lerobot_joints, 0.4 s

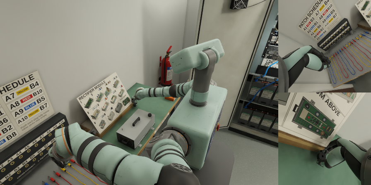R joints 39 35 -37 49 37 -56 69, 588 -392 28, 0 0 -100, 87 -50 0, 21, tips 13 21 104, 20 55 105, 5 54 105. L joints 49 145 -47 129 131 -50 35, 301 441 463, 0 0 -100, -99 -17 0, 0, tips 13 -35 104, 20 -41 105, 5 -41 105. Torso joints 414. Base. Camera -121 598 995, 46 -68 -57, -85 -53 -4
{"right_j1.pos": 39.1, "right_j2.pos": 35.4, "right_j3.pos": -36.8, "right_j4.pos": 49.3, "right_j5.pos": 37.3, "right_j6.pos": -56.2, "right_j7.pos": 69.3, "right_grip.pos": 25, "right_thumb_x.pos": 12.8, "right_thumb_y.pos": 21.3, "right_thumb_z.pos": 104.3, "right_index_x.pos": 20.1, "right_index_y.pos": 54.8, "right_index_z.pos": 105.2, "right_middle_x.pos": 5.4, "right_middle_y.pos": 54.1, "right_middle_z.pos": 105.3, "left_j1.pos": 48.5, "left_j2.pos": 144.9, "left_j3.pos": -47.1, "left_j4.pos": 128.5, "left_j5.pos": 131.0, "left_j6.pos": -50.5, "left_j7.pos": 35.1, "left_grip.pos": 0, "left_thumb_x.pos": 12.6, "left_thumb_y.pos": -35.5, "left_thumb_z.pos": 104.0, "left_index_x.pos": 20.2, "left_index_y.pos": -41.5, "left_index_z.pos": 105.1, "left_middle_x.pos": 5.0, "left_middle_y.pos": -41.3, "left_middle_z.pos": 105.0, "t1.pos": 413.6, "forward.pos": 0.0, "left.pos": 0.0, "turn_left.pos": 0.0}

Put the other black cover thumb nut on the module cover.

{"right_j1.pos": 36.3, "right_j2.pos": 46.2, "right_j3.pos": -37.3, "right_j4.pos": 71.7, "right_j5.pos": 52.6, "right_j6.pos": -61.7, "right_j7.pos": 55.2, "right_grip.pos": 6, "right_thumb_x.pos": 13.9, "right_thumb_y.pos": 39.8, "right_thumb_z.pos": 98.2, "right_index_x.pos": 18.9, "right_index_y.pos": 45.0, "right_index_z.pos": 102.1, "right_middle_x.pos": 4.6, "right_middle_y.pos": 44.2, "right_middle_z.pos": 101.3, "left_j1.pos": 48.6, "left_j2.pos": 144.9, "left_j3.pos": -47.3, "left_j4.pos": 128.6, "left_j5.pos": 130.9, "left_j6.pos": -50.3, "left_j7.pos": 35.1, "left_grip.pos": 0, "left_thumb_x.pos": 12.8, "left_thumb_y.pos": -39.1, "left_thumb_z.pos": 102.8, "left_index_x.pos": 19.6, "left_index_y.pos": -39.8, "left_index_z.pos": 104.5, "left_middle_x.pos": 5.5, "left_middle_y.pos": -39.7, "left_middle_z.pos": 104.9, "t1.pos": 414.3, "forward.pos": 0.0, "left.pos": 0.0, "turn_left.pos": 0.0}
